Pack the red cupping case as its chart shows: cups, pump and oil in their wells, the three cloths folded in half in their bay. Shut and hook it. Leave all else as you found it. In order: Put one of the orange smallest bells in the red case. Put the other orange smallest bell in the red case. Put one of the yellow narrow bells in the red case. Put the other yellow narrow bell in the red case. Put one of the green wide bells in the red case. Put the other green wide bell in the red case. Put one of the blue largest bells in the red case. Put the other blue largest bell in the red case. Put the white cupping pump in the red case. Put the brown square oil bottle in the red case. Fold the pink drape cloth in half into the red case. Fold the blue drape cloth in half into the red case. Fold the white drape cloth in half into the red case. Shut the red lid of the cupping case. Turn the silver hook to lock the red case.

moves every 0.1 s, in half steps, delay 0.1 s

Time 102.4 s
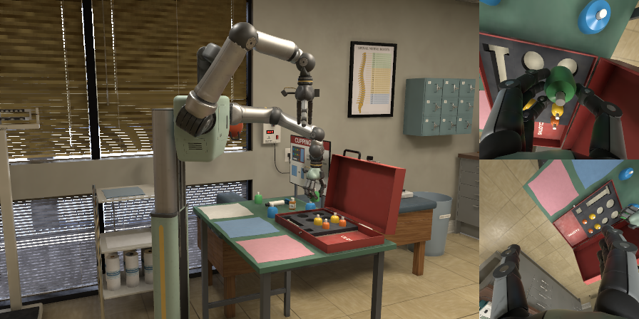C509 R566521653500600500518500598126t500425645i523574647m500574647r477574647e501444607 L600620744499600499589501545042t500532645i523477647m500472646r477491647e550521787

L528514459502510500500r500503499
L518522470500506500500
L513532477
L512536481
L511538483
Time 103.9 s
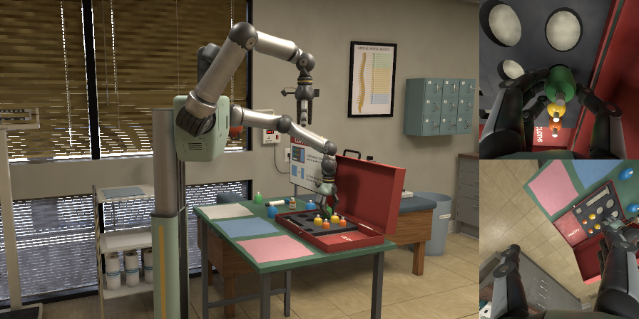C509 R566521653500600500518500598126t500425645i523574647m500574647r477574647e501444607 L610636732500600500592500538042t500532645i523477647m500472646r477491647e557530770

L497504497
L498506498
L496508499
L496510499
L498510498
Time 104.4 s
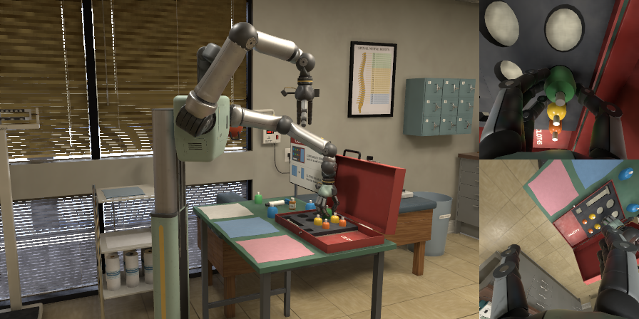C509 R566521653500600500518500598126t500425645i523574647m500574647r477574647e501444607 L610638731500600500592500538042t500532645i523477647m500472646r477491647e557531769

L498510500
L496508499
L496506499
hold
Li500505498m500505499r500502499
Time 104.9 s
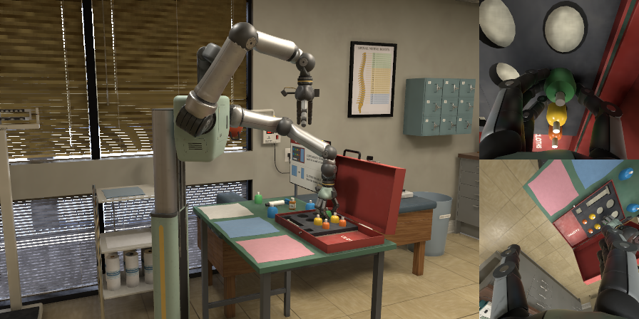C509 R566521653500600500518500598126t500425645i523574647m500574647r477574647e501444607 L610641731500600500592500538042t500532645i523477647m500472646r477491647e557533768

hold
hold
Lt500496500i500502500m500502500r500501500
Lt500501500i500500501m500500501r500501500
Li500499500m500499500r500499500
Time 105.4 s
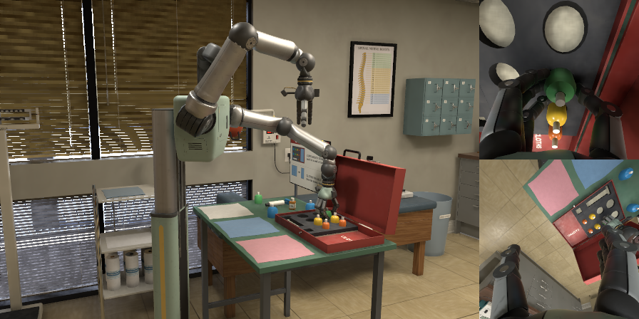C509 R566521653500600500518500598126t500425645i523574647m500574647r477574647e501444607 L610641731500600500592500538044t500532645i523477647m500471647r477490647e557533768

hold
Lt500501500i500499500m500499500r500499500
Lt500501500i500498500m500498500r500498500
Lt500505500i500494500m500495500r500494500
Lt500508500i500489500m500492500r500488500
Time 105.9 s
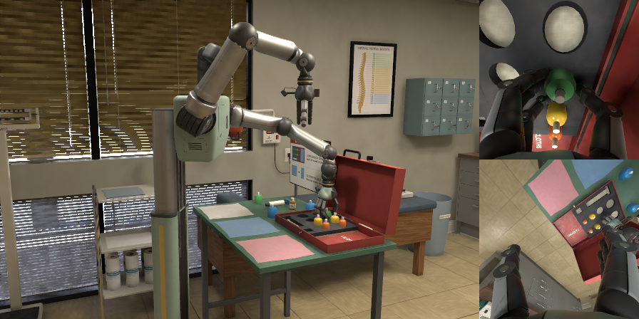C509 R566521653500600500518500598126t500425645i523574647m500574647r477574647e501444607 L610641731500600500592500538048t500534645i523474647m500469647r477488647e557533768

Lt500508500i500490500m500493500r500485500
Lt500504500m500496500r500485500
Lt500501500m500499500r500486500
Lt500499500m500501500r500489500
Lt500498500
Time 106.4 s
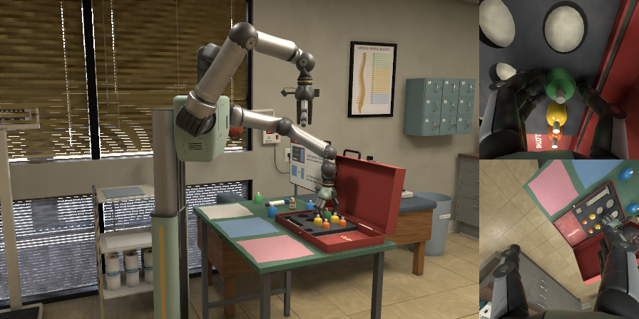C509 R566521653500600500518500598126t500425645i523574647m500574647r477574647e501444607 L610641731500600500592500538060t500540645i523465647m500463647r477468647e557533768

Lt500497500
Lm500501500
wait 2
L498486498t500503500i500496500m500497500r500496500
L498474498t500507500i500493500m500493500r500493500e504482499
L498460498m500494500
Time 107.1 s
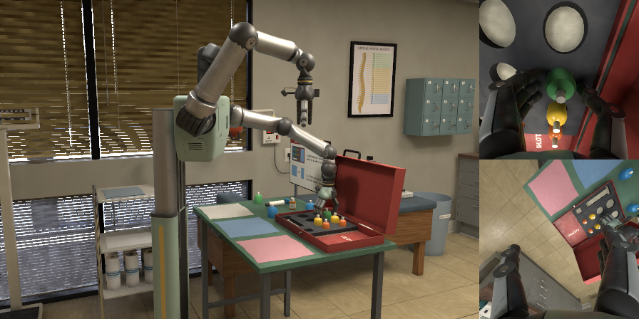C509 R566521653500600500518500598126t500425645i523574647m500574647r477574647e501444607 L610639731500600500592500538059t500539645i523463647m500463647r477463647e558531769

L498448500
L497440503t500502500i500498500
L493440504
L486450513
L478460523
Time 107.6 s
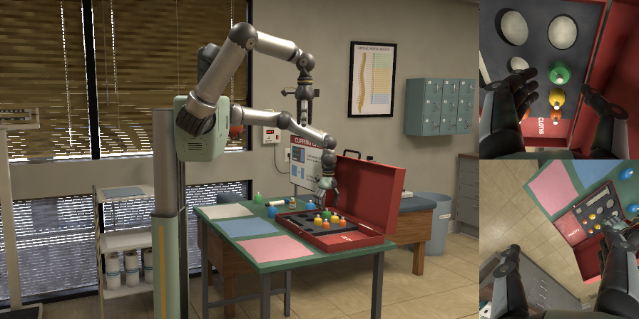C509 R566521653500600500518500598126t500425645i523574647m500574647r477574647e501444608 L610625732500600500592500538069t500544645i523458647m500458647r477458647e556523775

L464472541
L449484558500502500500
L441492570
L436494575
L434496576
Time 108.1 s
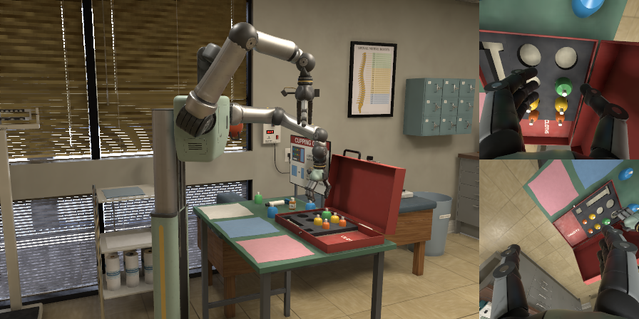C509 R566521653500600500518500598126t500425645i523574647m500574647r477574647e501444607 L599620745500600500593500538069t500544645i523458647m500458647r477458647e549520790

L434496576
L436496575e440490562
L435494578
L434494576
L433496578
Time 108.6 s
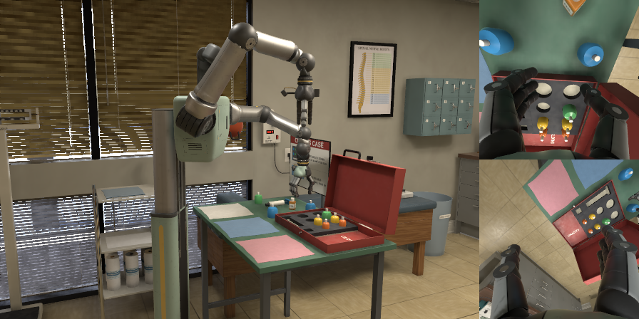C509 R566521653500600500518500598126t500425645i523574647m500574647r477574647e501444608 L580620768500600500593500538069t500544645i523458647m500458647r477458647e526519813

L435496578
L435496578
L435496578
L436496575
L436496575
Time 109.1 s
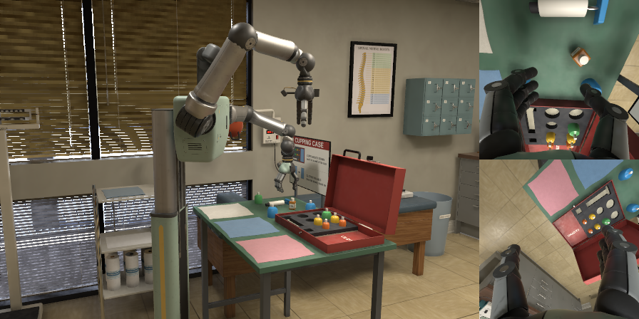C509 R566521653500600500518500598126t500425645i523574647m500574647r477574647e501444608 L563619790500600500593500538069t500544645i523458647m500458647r477458647e502519825

L435496578
L435494578
L434494576
L434500576
L438504573e434502500
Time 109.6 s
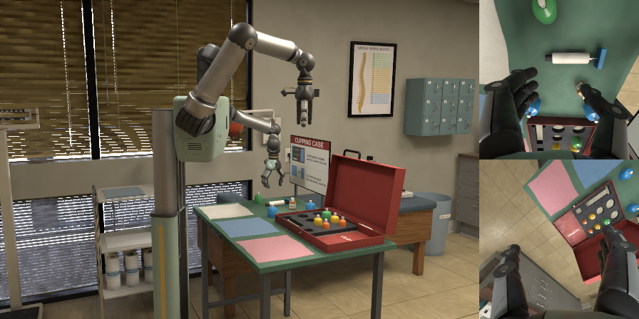C509 R566521653500600500518500598126t500425645i523574647m500574647r477574647e501444608 L547619810500600499593500538069t500544645i523458647m500458647r477458647e482518828

L445512567502500502500e449504499
L451520558
L457524546
L465520538
L475514526
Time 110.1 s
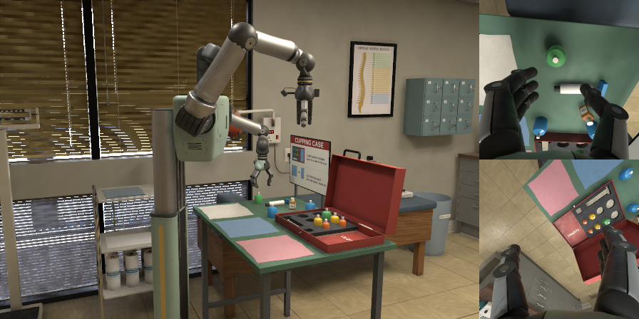C509 R566521653500600500518500598126t500425645i523574647m500574647r477574647e502444607 L532624828500600500593500538069t500544645i523458647m500458647r477458647e467518828

L481510516
hold
L496500501
hold
hold
L498506498
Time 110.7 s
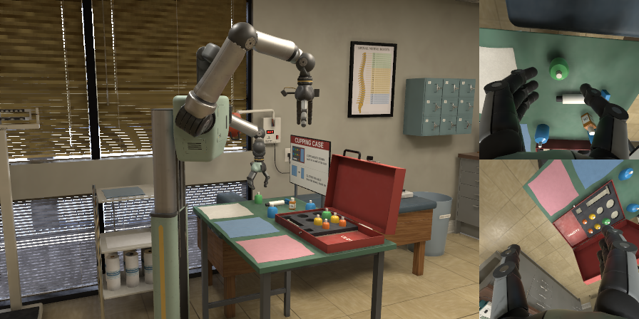C509 R566521653500600500518500598126t500425645i523574647m500574647r477574647e502444607 L529626831500600500593500538069t500544645i523458647m500458647r477458647e465518828

L498518498
L498532498
L498542498e523510501
L496542499e523514501
L498536498
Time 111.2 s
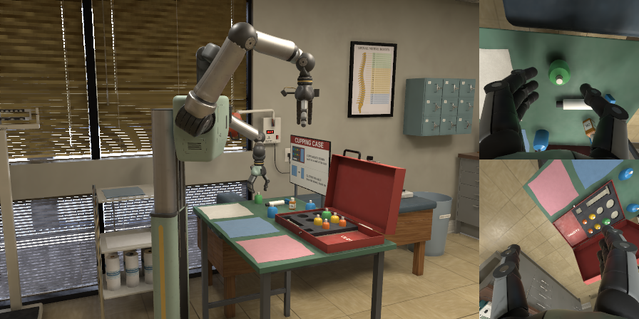C509 R566521653500600500518500598126t500425645i523574647m500574647r477574647e502444607 L529634831500600500593500538069t500544645i523458647m500458647r477458647e470519828

L496534499
L498534498
L498528498
L498520498
L495510497
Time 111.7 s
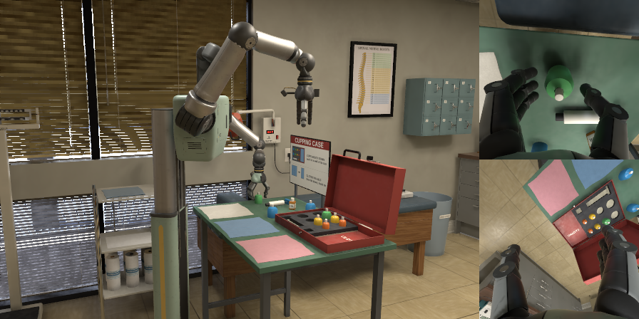C509 R566521653500600500518500598126t500425645i523574647m500574647r477574647e502444607 L529643832500600500593500538069t500544645i523458647m500458647r477458647e475520828

L498502498
L498498498
hold
Lt500498500i500502500m500502500r500501500
Lt500495500i500505500m500505500r500505500
hold
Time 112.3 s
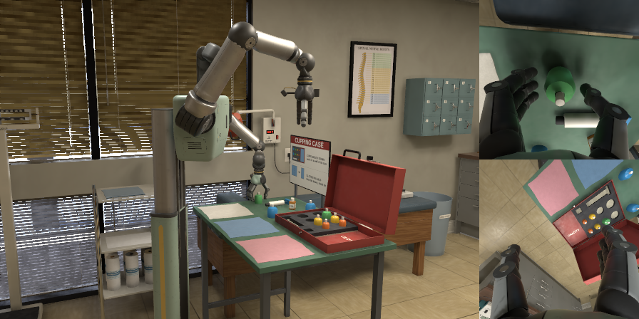C509 R566521653500600500518500598126t500425645i523574647m500574647r477574647e502444607 L529645831500600500593500538068t500544645i523458647m500458647r477458647e476520828

Lt500495500i500505500m500505500r500505500
Lt500495500i500505500m500505500r500505500
Lt500495500i500505500m500505500r500505500
Lt500495500i500505500m500505500r500505500
Lt500495500i500505500m500505500r500506500
